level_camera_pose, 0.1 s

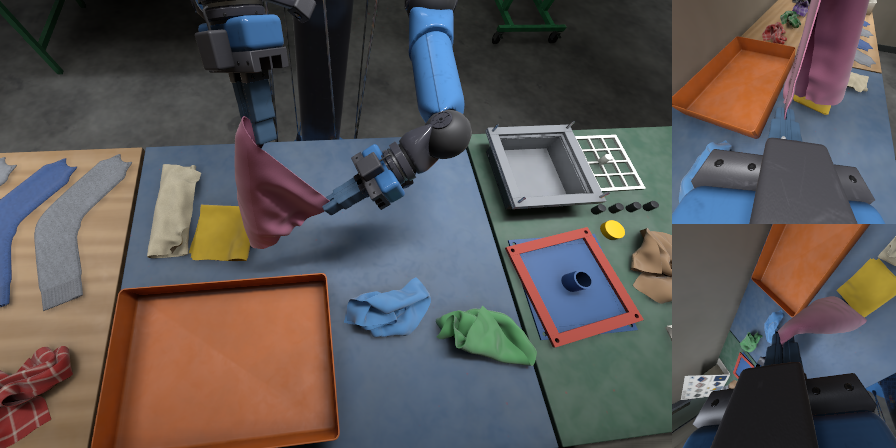R -80 323 264, 13 81 -57, -72 47 50, 5. L 18 487 240, -81 48 -35, -31 16 94, 2. Base. Camera 704, 5 92 39, 100 -6 0
R480581316513581443428547550005 L505622310419548465469516594002 B500500500

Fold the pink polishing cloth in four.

R480581316508580440419540542000 L507620311421551465471519594000
